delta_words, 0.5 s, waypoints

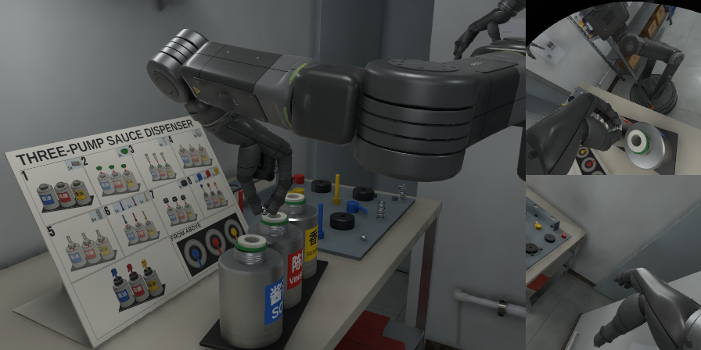R 623 51 1443, 0 100 0, -83 0 56, 96, tips 15 -12 123, 21 106 124, 4 106 125, -13 107 122, -28 104 102. L 3 229 656, 0 100 1, -89 1 -45, 6, tips 15 -36 124, 24 -56 125, 6 -58 126, -10 -41 61, -22 -40 55. Base. Camera 421, 0 27 96, 100 0 0

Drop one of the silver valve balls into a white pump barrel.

R up 1 tipaway 0t500500500 L left 16 down 27 near 29 tipaway 0 close 6t500496499i500502500m500501499r500500500l500501501 B500500500
